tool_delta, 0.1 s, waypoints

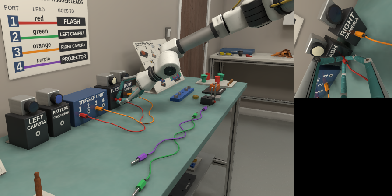R -121 326 1111, -71 59 38, 52 81 -28, 9, tips 0 -6 196, 9 9 199, -10 9 199. Base. Camera 371, 0 28 96, 100 0 0

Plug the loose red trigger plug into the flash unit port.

R500502501500500500530t500523491i465477480m536476479 B500500500
